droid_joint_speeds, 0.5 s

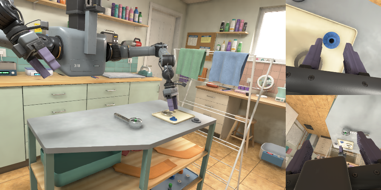R joints 43 99 -18 123 -67 32 -138, 410 -359 288, 38 51 -77, -91 8 -40, 94. L joints 107 52 -115 106 -66 -10 -32, 548 297 76, 33 3 -94, 9 -100 1, 44. Torso joints 605. Base. Camera 1056 -628 380, -62 75 -23, 76 65 10

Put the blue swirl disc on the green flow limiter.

[0.00, 0.00, 0.00, 0.00, 0.00, 0.00, 0.00, 0.00, -0.02, 0.00, 0.00, -0.02, 0.02, -0.01, -0.01, 0.53, 0.000, 0.000, 0.000, 0.000]
